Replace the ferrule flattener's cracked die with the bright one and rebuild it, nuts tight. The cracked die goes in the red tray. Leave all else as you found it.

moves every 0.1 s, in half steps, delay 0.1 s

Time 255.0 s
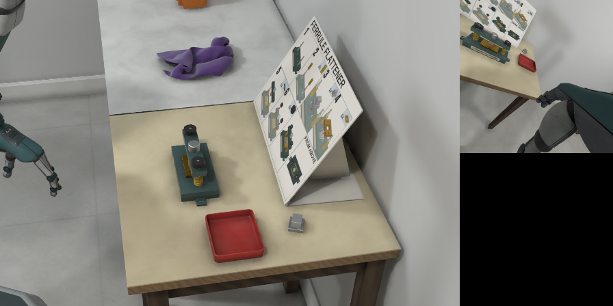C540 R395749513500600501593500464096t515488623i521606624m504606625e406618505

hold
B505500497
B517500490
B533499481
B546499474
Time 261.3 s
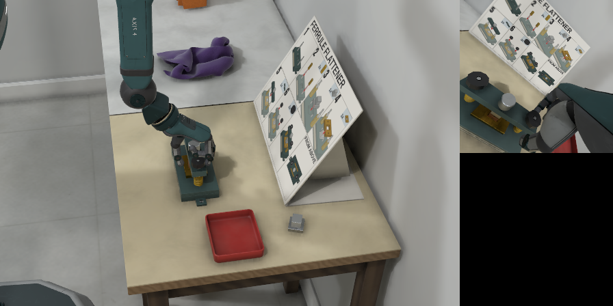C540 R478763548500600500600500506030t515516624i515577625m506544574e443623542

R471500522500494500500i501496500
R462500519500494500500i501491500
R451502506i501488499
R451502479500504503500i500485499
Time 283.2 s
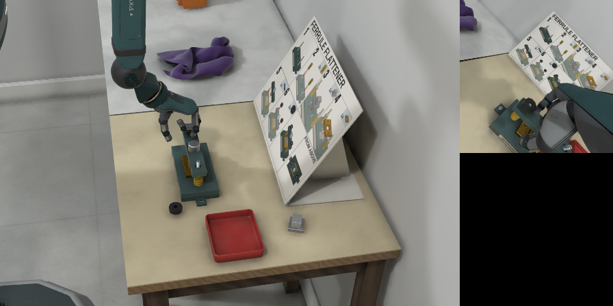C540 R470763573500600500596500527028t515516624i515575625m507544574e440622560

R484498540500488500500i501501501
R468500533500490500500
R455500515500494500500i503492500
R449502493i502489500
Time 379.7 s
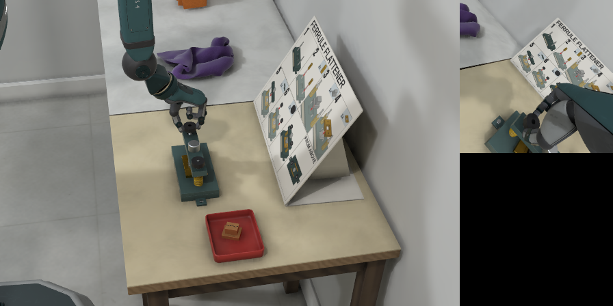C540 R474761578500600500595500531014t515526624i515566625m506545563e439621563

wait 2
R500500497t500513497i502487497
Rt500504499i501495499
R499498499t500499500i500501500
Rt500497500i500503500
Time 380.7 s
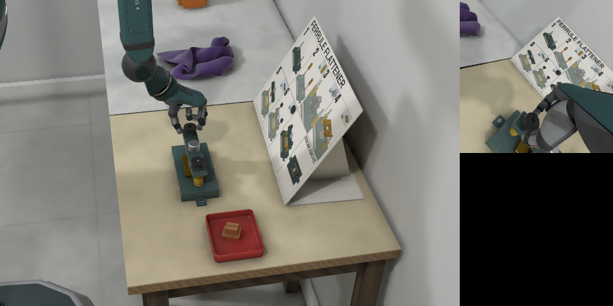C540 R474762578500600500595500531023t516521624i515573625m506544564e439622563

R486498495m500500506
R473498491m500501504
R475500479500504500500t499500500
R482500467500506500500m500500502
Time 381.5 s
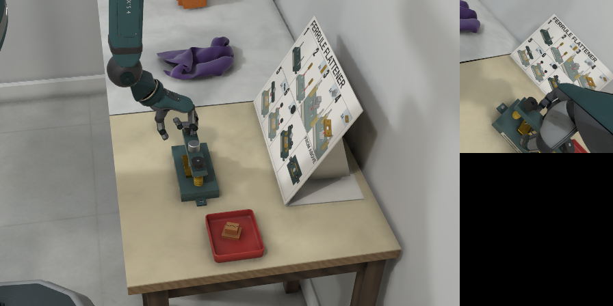C540 R466762572500600500596500528032t515516624i514582625m506543574e440621560

R480502547500488500500i501497500
R508502549500488500500i500502500
R533500534500494500500
R547500514500500500500i499503500
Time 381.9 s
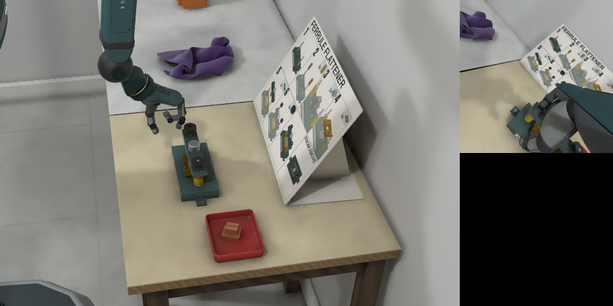C540 R461762579500600500594500535028t515516624i516574625m506543574e438621566

R542498490500506500500
R529498470500510500500
R512500456501512501500
R496500452500510500500
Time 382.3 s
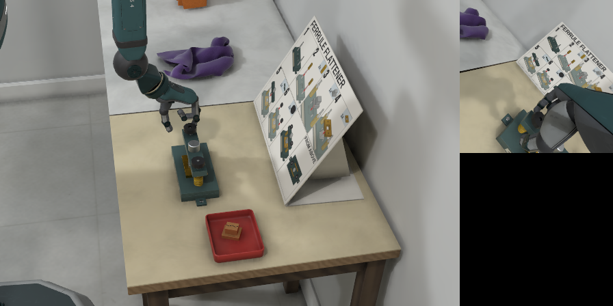C540 R469762579500600500594500533031t515517624i516581626m506543574e438621564

R474500461500506500500i499493500
R457500476i500491500
R448502500499496501500i501490500
R453502524499490501500i502489500
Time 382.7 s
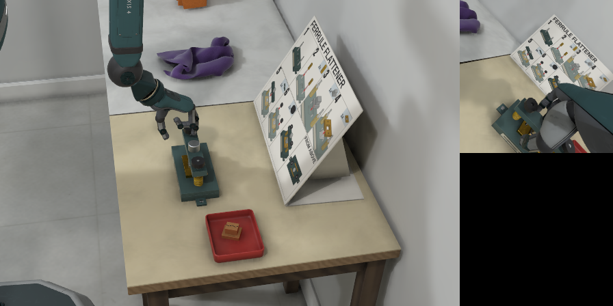C540 R467762572500600500596499528033t515516624i513584625m506543574e440621560

R477502544500488500500i502494499
R506500552500488500500i501500500
R532500536i500503500
R547500514500500500500i500504500
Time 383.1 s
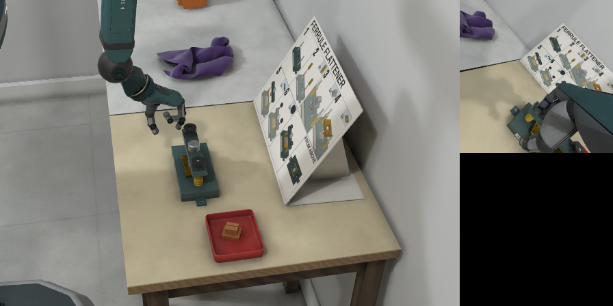C540 R461762579500600500594500535027t515516624i515573625m506543574e438621566

R541500489500508500500
R528498471500510500500
R512500456500510500500i498502500
R496500452500510500500
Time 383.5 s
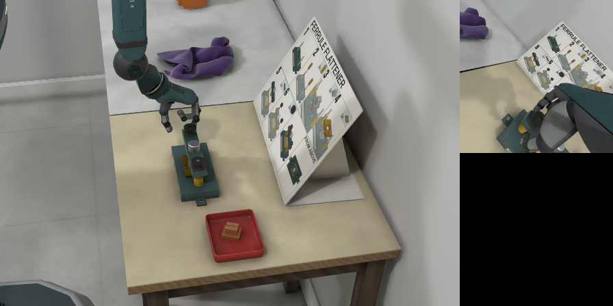C540 R469762580500600500594500533031t515517624i517580625m506543574e438621565

R472500460500508500500i498493500
R457500476i499491500
R448502500499496501500i501489500
R453502524499490501500i502489500
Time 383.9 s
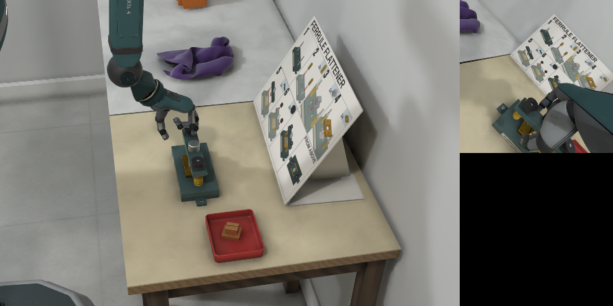C540 R466762572500600500596499528032t515516624i513583625m506543574e440621561

R477500544500486500500i502493500
R506500552500488500500i501500500
R534500537i500504500
R547500514500502500500i500504500
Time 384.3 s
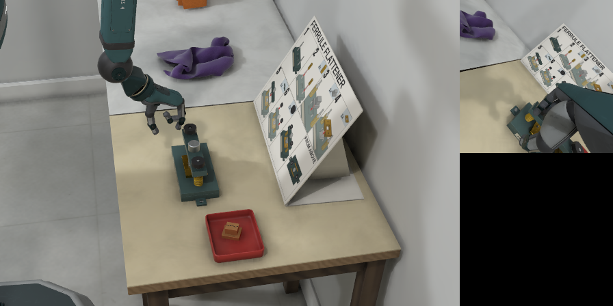C540 R461762579500600500593500535027t515516624i515573625m506543574e438621566

R542500488500506500500
R526500470500510500500
R510500457500512500500i498501500
R496500452500510500500
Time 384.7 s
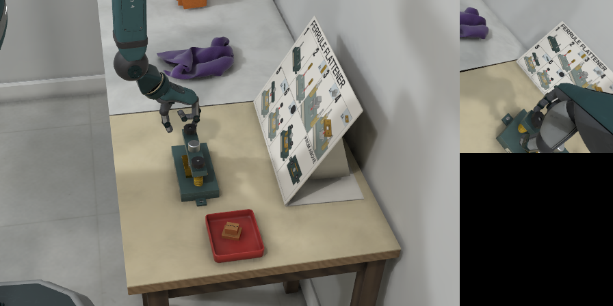C540 R469762579500600500594500533031t515517624i517581626m506543574e438621564

R474500461500506500500i498493500
R455500474i500490500
R448502500499496501500i501489500
R453502524499490501500i502489499
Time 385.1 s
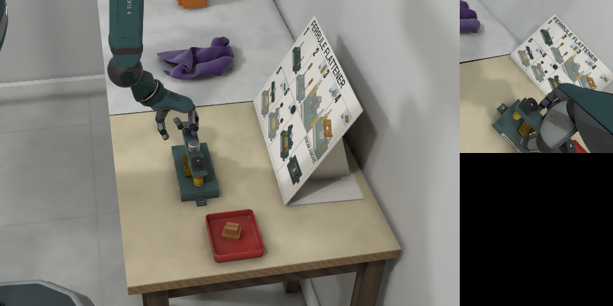C540 R466762572500600500596499528032t515516624i513584625m506543574e440621560

R477500544500488500500i502494499
R506500549500488500500i501501500
R532500536500494500500i500504501
R549500516500500500500
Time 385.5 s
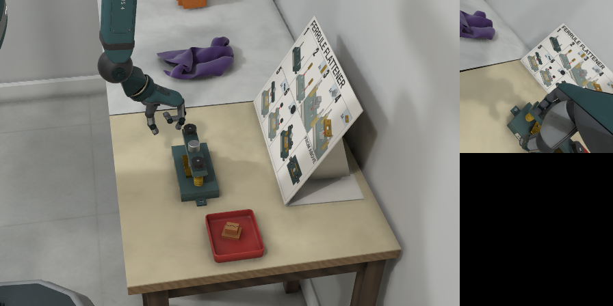C540 R461762579500600500594500535027t515516624i515573625m506543574e438621566

R542500490500506500500i500502500
R527500468500510500500
R512500456500512500500
R495500453500510500500
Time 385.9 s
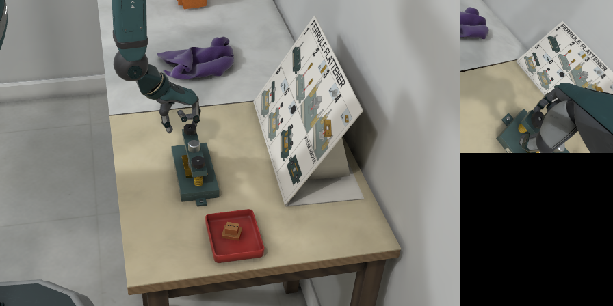C540 R469762579500600500594500533031t515517624i516581626m506543574e439622564

R474500461500506500500i498493500
R455500474i499490500
R448500500500496500500i501489500
R453502524500490500500i502489499
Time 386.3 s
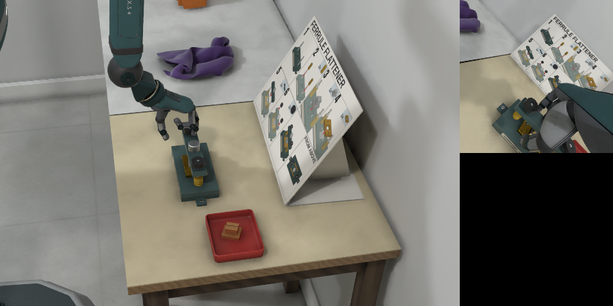C540 R466762572500600500596500528032t515516624i513583625m506543574e440621560

R477502544499488501500i502494499
R506500549499488501500i501501500
R534500537500494500500i500504501
R547500514500502500500
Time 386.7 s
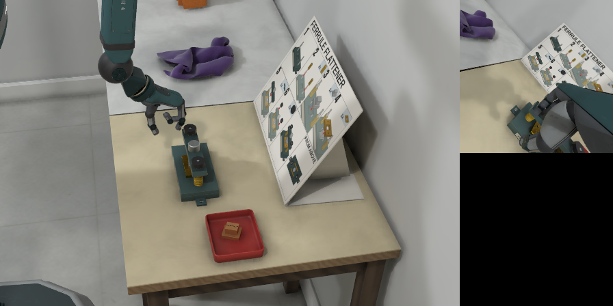C540 R461763579500600500593500535027t515516624i515573625m506543574e438622566

R541500489500508500500
R529498472500508500500
R515500473500506500500
Ri498497499
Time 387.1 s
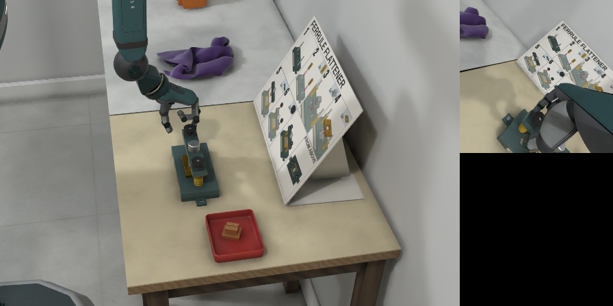C540 R469763580500600500594500533031t515517624i516580626m506543574e439622565

Ri499495499
R497500494500502500500i499494499
R497500492i500492499
R494500478500504500500
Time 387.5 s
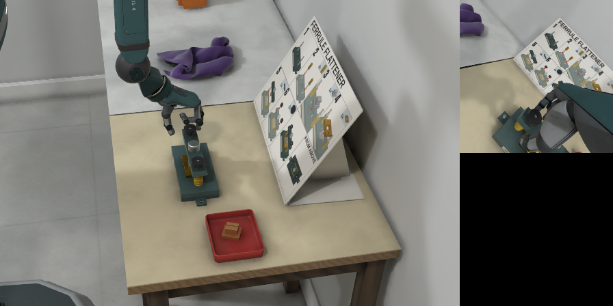C540 R470763578500600500595500532031t515516624i515582625m506543574e439622563

R486500465500506500500i500491499
R471500467500506500500i500489500
R456500477i501488500
R448502500499496501500i502488500
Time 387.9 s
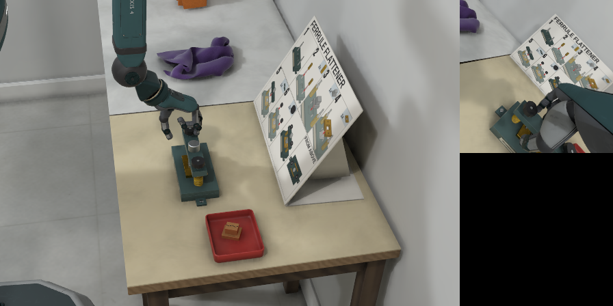C540 R468763573500600500596499528031t515516624i513582625m506543574e440622561

R453502527499490501500i502492499
R479500543500488500500i501501500
R507500548500488500500i500506500
R533500534500494500500i500506501
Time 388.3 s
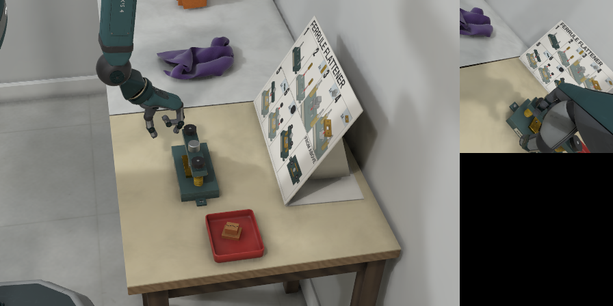C540 R460763577500600500594500533026t515516624i515571625m506543574e438622565

R549500516500500500500
R541500492500506500500i500502500
R528498477500508500500
R514500477
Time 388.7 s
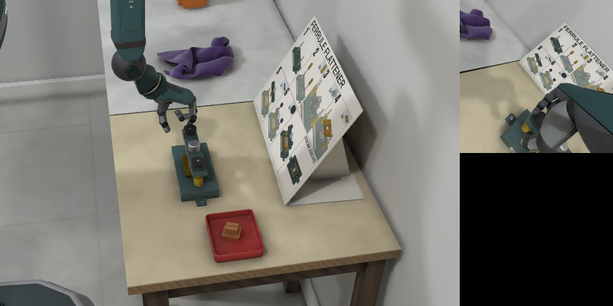C540 R468763581500600500594500535028t515517624i517576625m506543574e438622566

R505500486500504500500i498498500
Ri498496500
Ri498495500
Ri498494500
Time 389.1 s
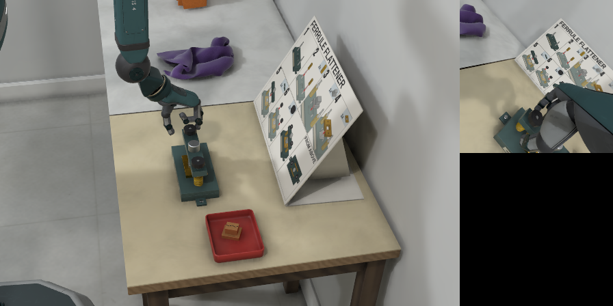C540 R470763579500600500595500532031t515516624i515582626m506543574e439622564

Ri499493500
Ri500492499
hold
Ri500491499
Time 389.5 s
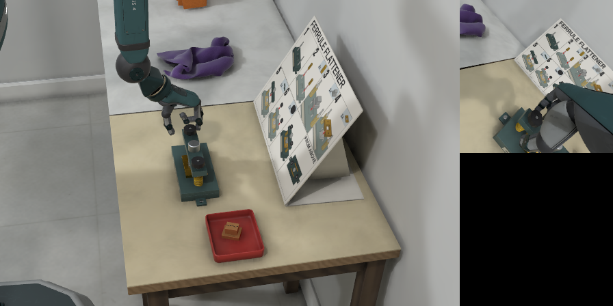C540 R470763579500600500595500532031t515516624i514581626m506543574e439622564

R494500486500502500500
R492500468500508500500i501491499
R482500458500508500500i501489499
R464500463500506500500
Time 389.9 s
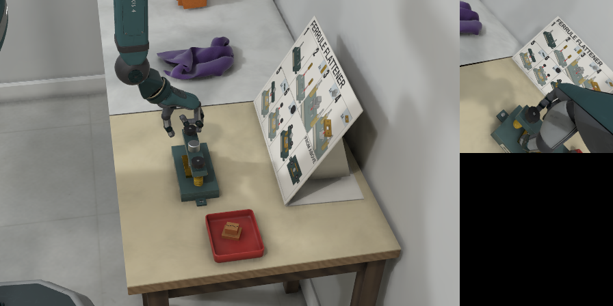C540 R470763575500600500596500529032t515516624i514583625m506543574e439622562

R450500483499500501500i502486499
R447500510499494501500i503488499
R463500534500490500500i501498500
R490500548500488500500i500506501
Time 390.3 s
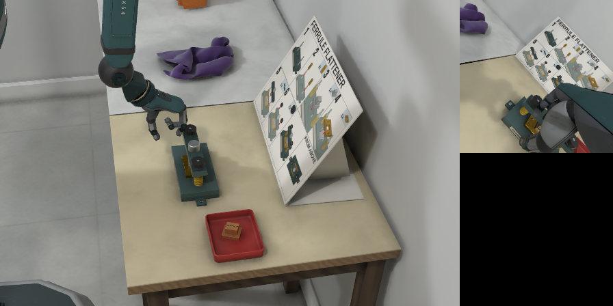C540 R461763574500600500595500531025t515516624i516569624m506543574e439622562

R518500545500490500500i499508501
R540500527
R547500506500504500500
R536500485500508500500
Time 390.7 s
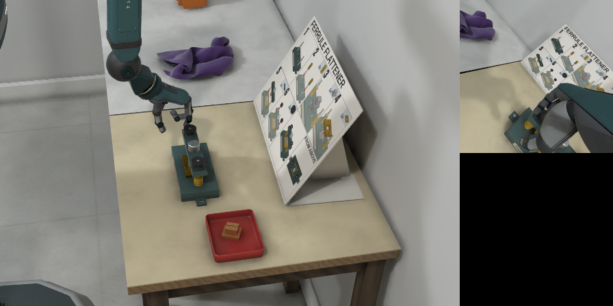C540 R466763581500600500593500536028t515517624i515576625m506543574e438622567

R522498477500508500500i499502500
R509500479
R501500487
Ri499496500
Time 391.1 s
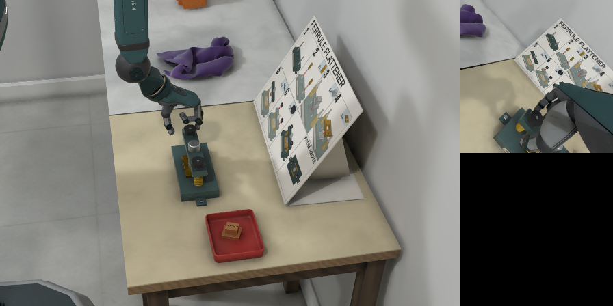C540 R470763579500600500595500532031t515517624i516581626m506543574e439622564

Ri499494500
R497500486500502500500
R495500468500506500500i499493499
R482500458500508500500i499491499
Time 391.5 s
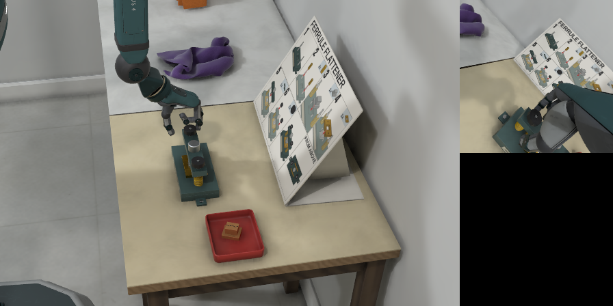C540 R470763577501600500595500531032t515516624i515583626m506543574e439622564

R464500463i500489499
R453500483i501487499
R449502510499494501500i502488499
R463502534499488501500
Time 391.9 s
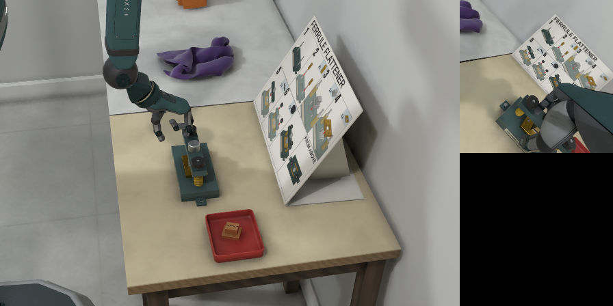C540 R463763572500600500596500529028t515516624i514574625m506543574e440622561

R490500548500488500500i501502501
R518500545500492500500i500506501
R540500527
R544500506500504500500i500503500
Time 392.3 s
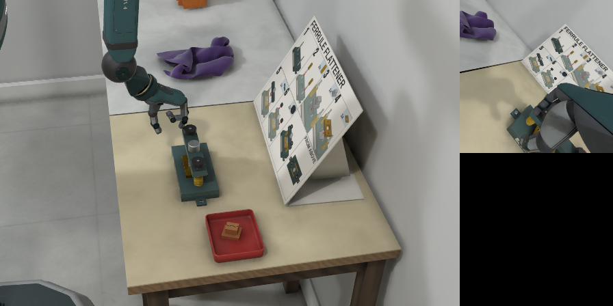C540 R463763581500600500593500536028t515516624i515575625m506543574e438622567

R535498484500508500500
R523498475500508500500i499505500
R515498478i498507500
R512498478i496508500
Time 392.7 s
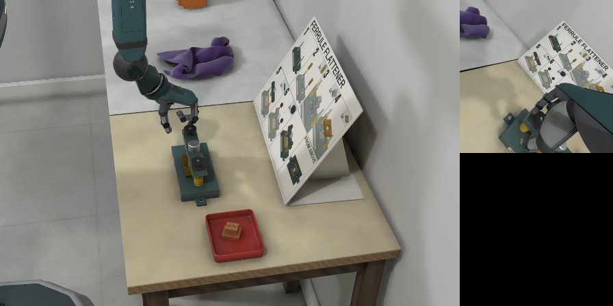C540 R468763580499600500594501533027t515517624i519572625m506543574e438622565

Ri495508501
R511500483501504499500i494507500
Ri493505500
Ri494500499
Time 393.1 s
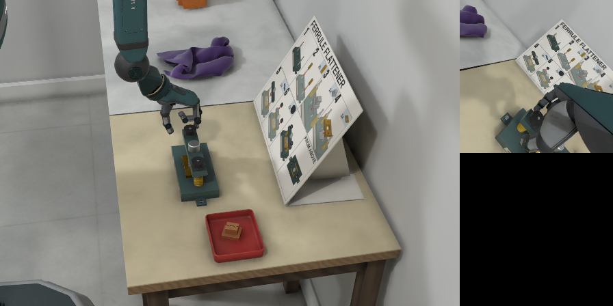C540 R470763579500600500595500533032t515517624i516582626m506543574e439622565

R498500484500504500500i496497500
R494498472500506500500i499496500
R486500462500508500500i499494500
R469500465i500491500
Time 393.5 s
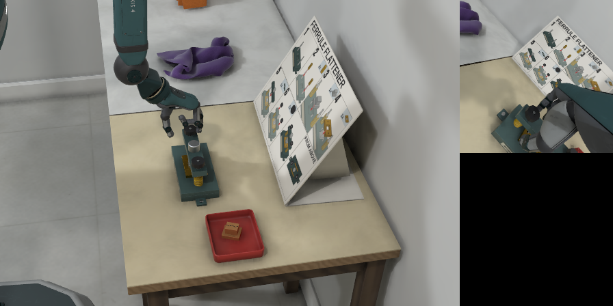C540 R470763575500600500596500529033t515516624i512585626m506543574e439622562

R454500484500500500500i501490499
R449500513500494500500i501491499
R463500534500488500500i501495499
R491500547499488501500i501500500
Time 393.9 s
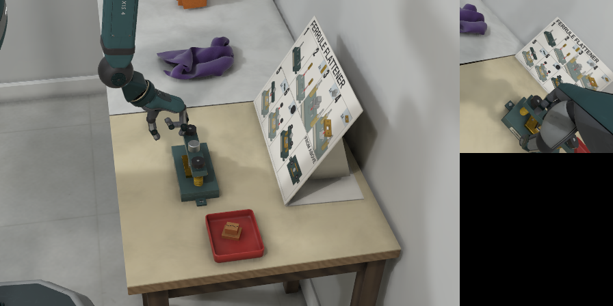C540 R462763573500600500596500530029t515516624i514576625m506543574e439622562

R520500543500492500500i501502501
R542500526
R545500504500502500500
R536498485500508500500i500502500
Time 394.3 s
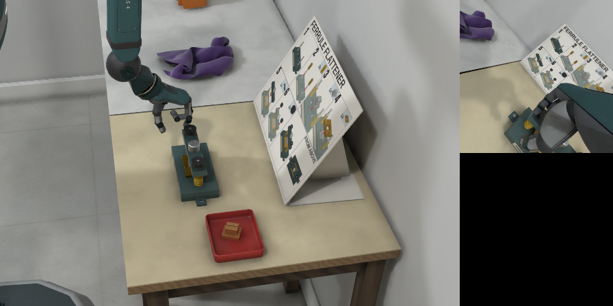C540 R466763581500600500594500535027t515517624i516573625m506543574e438622567

R526498475500508500500i498507500
R519498477i496512501
R518498478i494514501
R516498477i493517501
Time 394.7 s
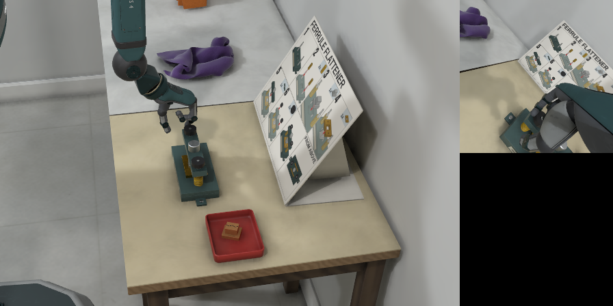C540 R468763581499600500594501534024t515517624i520567625m506543574e438622565

R518498478501506499500i492518500
R519498477i491520500
Ri490521500
R522498482500502497500i489523499
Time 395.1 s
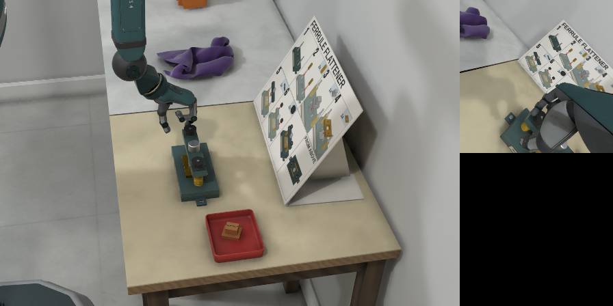C540 R467763581499600500594501533025t515517624i519568624m506543574e438622565

R527498495500500497500i489524499
R528488502501500499500i489526499
R514472500i498505500
R496458493500502500500i502489501
